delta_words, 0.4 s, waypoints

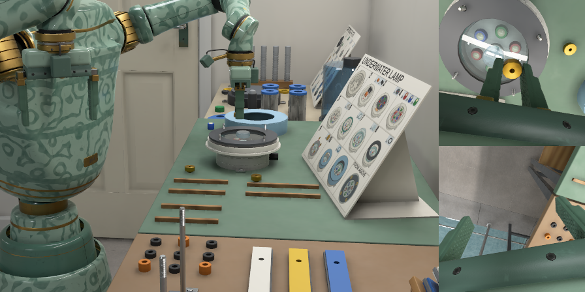R -287 282 1159, -1 100 0, 91 1 41, 110. L 52 379 1598, 0 100 -2, -2 2 100, 24. Base. Camera 1319, 0 28 96, 100 0 0

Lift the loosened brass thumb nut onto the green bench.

R right 0 tipaway 0 L left 58 down 13 away 90 tipaway 1 cw 51 close 11 B500500500
